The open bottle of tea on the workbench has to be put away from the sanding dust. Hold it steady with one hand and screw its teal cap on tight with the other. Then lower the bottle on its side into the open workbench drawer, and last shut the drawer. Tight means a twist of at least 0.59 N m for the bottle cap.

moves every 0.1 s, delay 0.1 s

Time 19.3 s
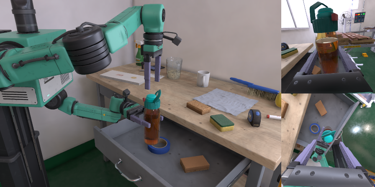C523 R510564426500600500457500410080e468520366 L514602422571500429429500429065e399594464

hold
R498503500500494500500
R498508500500488500500
R499516500500486500500
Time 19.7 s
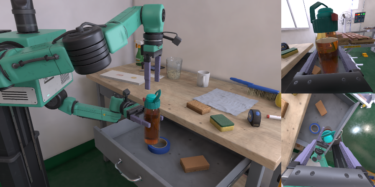C523 R510565426500600500460500408080e469521366 L514602422571500429429500429065e399594465

R499523500500487500500
R499527500500492500500
R498528500e501512497
R498525500e500510496
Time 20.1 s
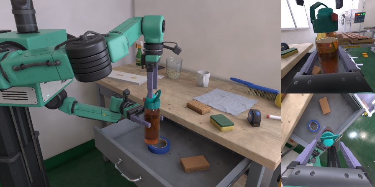C523 R510574426499600499476499403080e469526365 L514602422571500429429500429065e399594465

R498521500e500507498
R498514499
R498507499
R499503500
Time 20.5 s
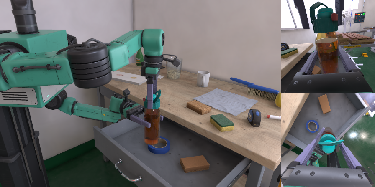C523 R510584426499600500476499403080e469529364 L514602422571500430430500429065e399594465

hold
hold
R498499500501500499460
R498499499501500499460
